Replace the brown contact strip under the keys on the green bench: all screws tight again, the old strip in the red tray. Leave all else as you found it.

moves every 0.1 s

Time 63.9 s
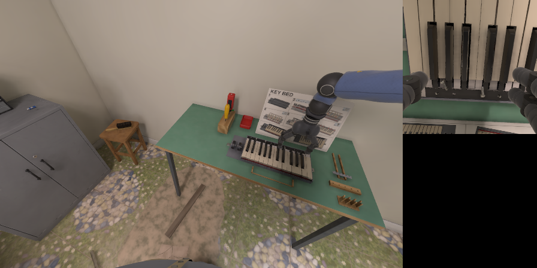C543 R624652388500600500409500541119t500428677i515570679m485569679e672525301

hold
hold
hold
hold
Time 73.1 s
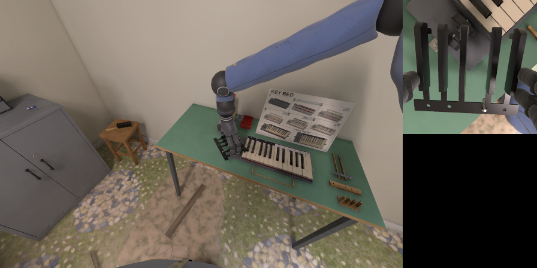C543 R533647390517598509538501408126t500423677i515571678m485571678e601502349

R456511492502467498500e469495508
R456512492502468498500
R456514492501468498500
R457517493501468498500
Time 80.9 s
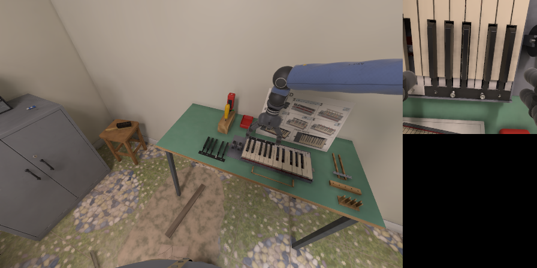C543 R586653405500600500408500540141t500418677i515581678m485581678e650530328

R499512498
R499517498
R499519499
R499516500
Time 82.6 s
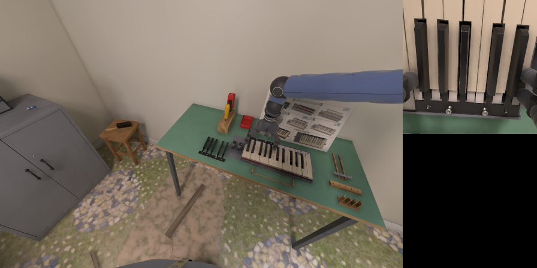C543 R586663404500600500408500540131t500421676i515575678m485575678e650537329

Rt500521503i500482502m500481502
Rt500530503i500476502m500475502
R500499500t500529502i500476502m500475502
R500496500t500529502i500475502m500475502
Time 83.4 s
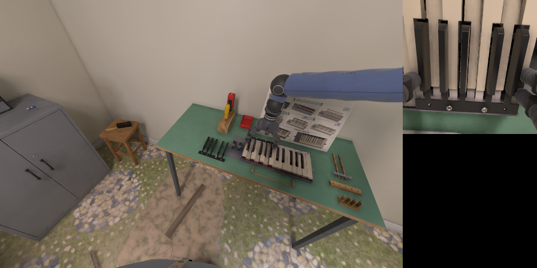C543 R586661404500600500408500540127t500424677i515574678m485573678e650536329

R500497499
R500497499
hold
R500499499500501500500
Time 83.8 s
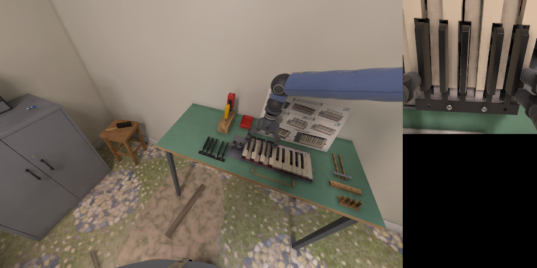C543 R586660404500600500408500540127t500424677i515574678m485573678e651535329

hold
hold
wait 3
R500501499t500522502i500480502m500481502
R500502499t500518502i500483502m500484502
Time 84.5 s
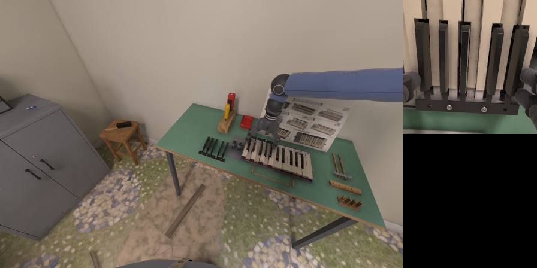C543 R586660404500600500408500540127t500424677i515574678m485573678e651535329

R500503500t500515502i500485502m500486502
R500503500t500513502i500487502m500488502
R500503499t500511501i500488501m500489501
R499503500t500511501i500490501
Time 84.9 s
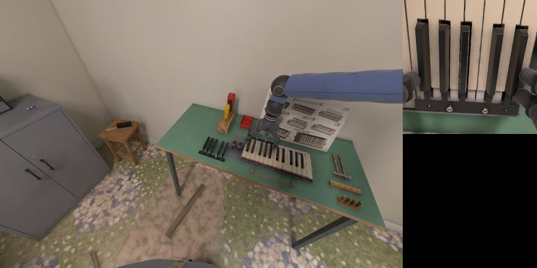C543 R586662404500600500408500540127t500423677i515573678m485573678e651536329

R499502500t500510501i500491501m500490501
Rt500510502i500492501m500492501
hold
Rt500509502i500493501
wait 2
Rt500505501i500496501m500496501
Rt500501500i500500501m500500501
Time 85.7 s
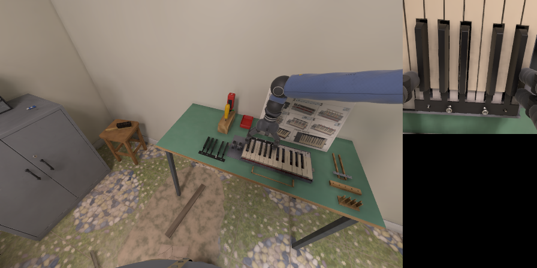C543 R586662404500600500408500540129t500422677i515574678m485574678e651537329

Rt500499500i500502500m500502500
Rt500497500i500502500m500502500
Rt500496500i500503500m500503500
hold
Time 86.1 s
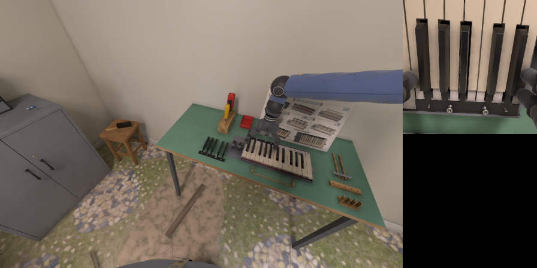C543 R586662404500600500409500540137t500418677i515577678m485577678e651537329

Rt500499500m500502500
Rt500502500
R499499500
R499498500
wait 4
Rt500505500i500495500m500495500
hold
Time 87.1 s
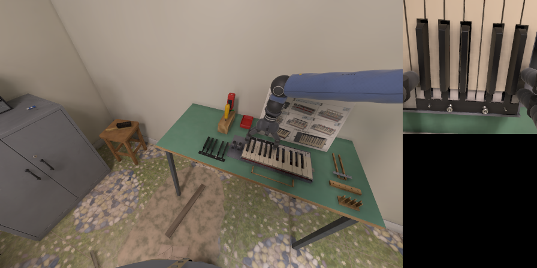C543 R586662404500600500409500540130t500423677i515575678m485576678e651536329

Rt500504500i500495500m500495500
Rt500500501i500499500m500499500
Rt500507502i500495501m500495501
Rt500513503i500491502m500491502
R499498500t500515502i500489502m500489502
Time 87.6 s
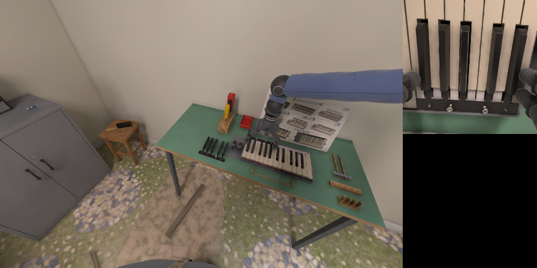C543 R586661404500600500409500540127t500424677i515573678m485573678e651536329

R499497500t500516501i500488501m500488501
R499496500
R499496500
R499497500e505496495
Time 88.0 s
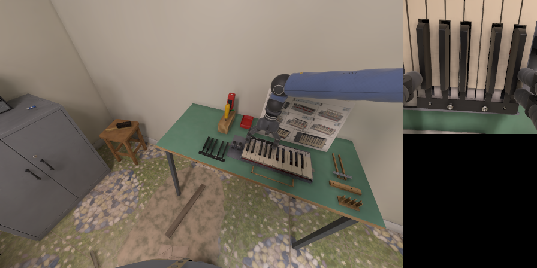C543 R586660404500600500409500540120t500429677i515571678m485571678e651536329

R500498499t500513501i500488501m500488501
R501499499t500508500i500488501m500488501
R501499499
R501499499t500509500i500488501m500487501
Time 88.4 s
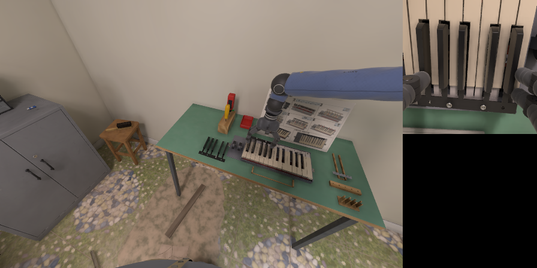C543 R586659404500600500408500540111t500436678i515569678m485569678e651535329

hold
Rt500506499i500487500m500486500
Ri500487500
hold
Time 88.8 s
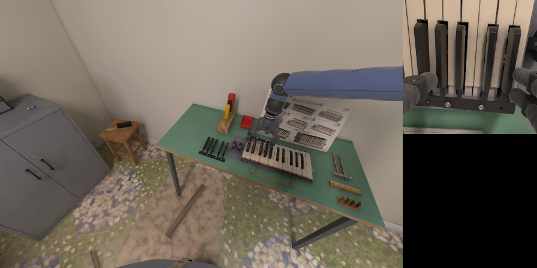C543 R585659405499600500408499540097t500446677i515565678m485565678e651534329

Rt500501500
hold
R499500500500500500500
hold
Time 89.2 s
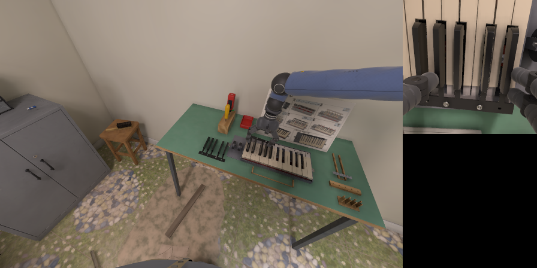C543 R585659405498600501408498539093t500447677i515562678m485563678e651535329

Rt500505499i500485500m500485500
Rt500506499m500485500
Ri500486500
Rt500502500
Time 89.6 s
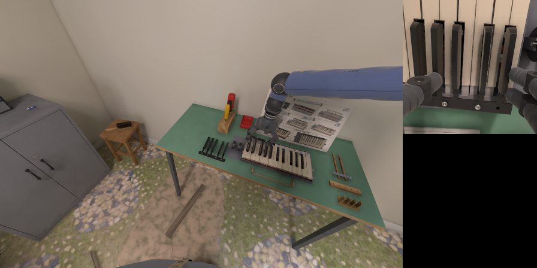C543 R584659405498600501408498539086t500452676i515560678m485560678e651535329

hold
hold
hold
R503503498499501497500
R502504499498501496500
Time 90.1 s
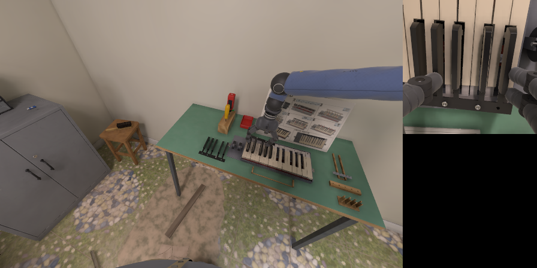C543 R584659405499600501408499539085t500452676i515560678m485560678e650534329

R502504500498500496500
R502504500498500496500
R503505499498501496500
R503505499498501496500
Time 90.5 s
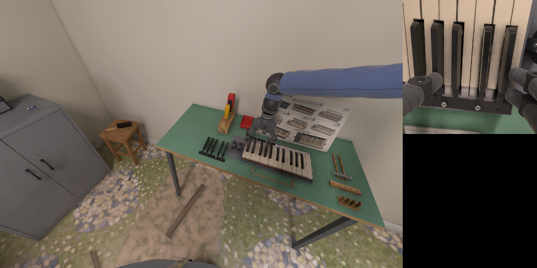C543 R584660405503600498408504539085t500452676i515560678m485560678e647534332

R503505500498501496500
R503504499499501496500
R503503499499501497500
hold
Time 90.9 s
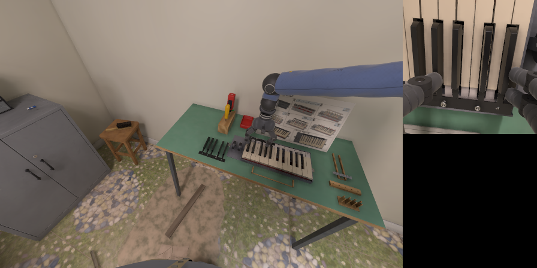C543 R584660406506600497408507539085t500452677i515560678m485560678e644534334

R504504498499501498500
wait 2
Ri500492500m500492500
Ri500498500m500498500
Rt500499500i500501500m500501500
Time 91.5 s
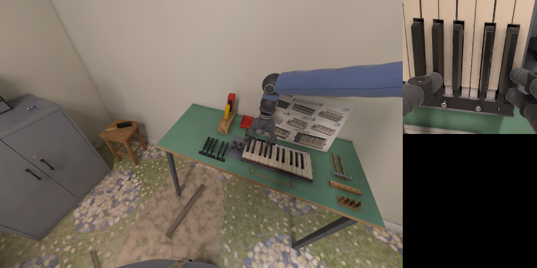C543 R584661405507600497408507539088t500452676i515562678m485562678e644534335

Rt500497500i500501500m500501500
Rt500495500i500501500m500501500
Rt500492500i500502501m500502501
Rt500477500i500511501m500510501
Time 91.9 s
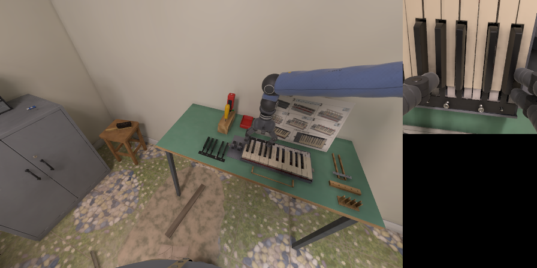C543 R584661405507600497408508539100t500446677i515568678m485568678e643534335

Rt500473499i500519500m500518500
R499501500t500478500i500523499m500523499
Ri500513499m500513499
Ri500499500m500499500
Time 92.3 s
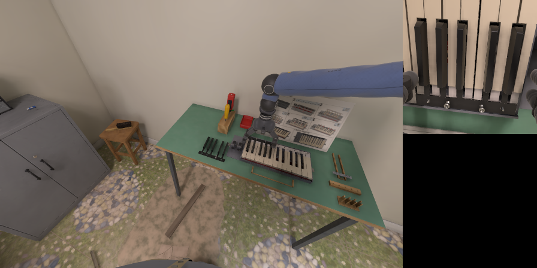C543 R584661405508600496409509540147t500420677i515590677m485589677e643534335

Ri500491501m500491501
Ri500491501m500491501
R499499499i500495500m500495500
R499498500
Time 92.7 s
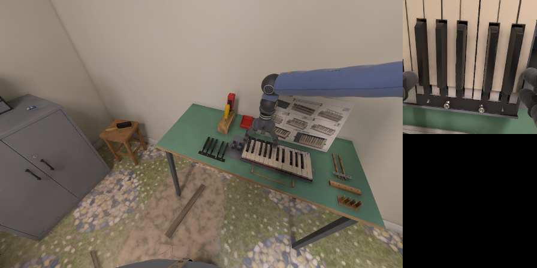C543 R584661405508600496409509540137t500419677i515579678m485579678e643534335

R499497500e502493497
R499497500e501488497
R500495499e503488495
R501495498500500501500e507490492
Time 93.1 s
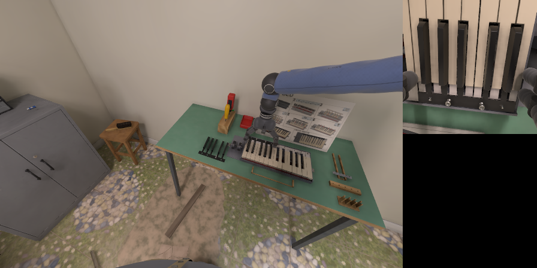C543 R585659405508600496409509540137t500420677i515579678m485579678e642530335

R502497498501500502500
R502497498501500502500
R502498498501501503500
R502499499501501503500
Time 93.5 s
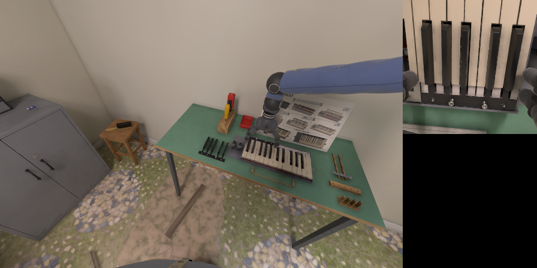C543 R586659404504600498409504541137t500420677i515579678m485579678e645529332

R502499499501500503500
R501499499501500502500
R501499499501501502500
R501499499501501502500
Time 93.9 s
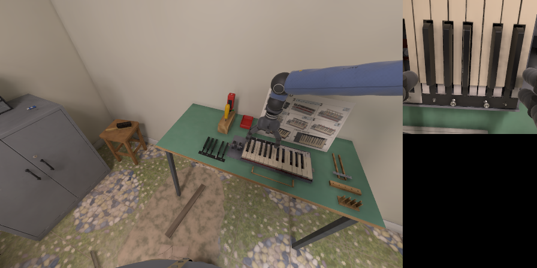C543 R587658404500600499409501541137t500420677i515579678m485579678e649529329

R500499499501500502500
R499500499
hold
hold
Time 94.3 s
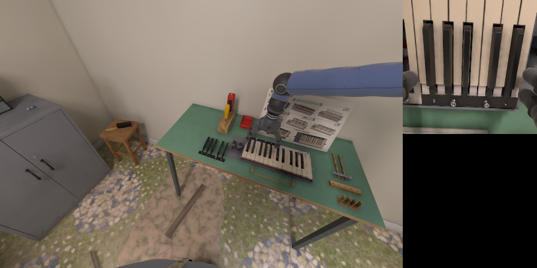C543 R587658404499600500409499541137t500420677i515579678m485579678e650530328

R498504500
R496508501501499500500
R497509501
R498508500
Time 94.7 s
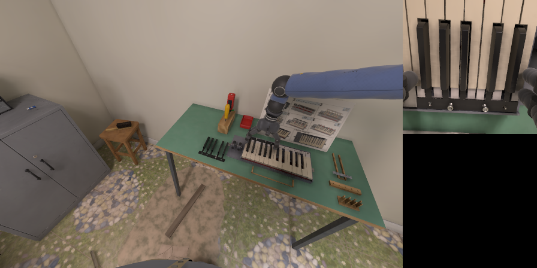C543 R586662404499600501408499540137t500420677i515579678m485579678e650532329

R499505500
R499502500
hold
hold
hold
